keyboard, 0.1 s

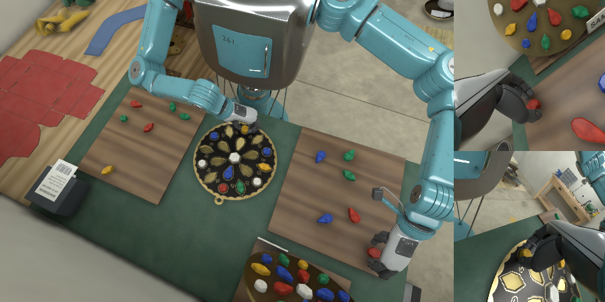R 8 707 387, 0 100 0, 100 0 -6, 17, tips 16 30 124, 21 62 125, 4 63 125. L 330 700 3, 0 100 1, 30 -1 95, 35, tips 15 -21 124, 21 -72 125, 4 -72 125. Base. Camera 732, -7 92 39, 100 7 0

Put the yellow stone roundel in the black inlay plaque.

R> x15 L> f1 x1
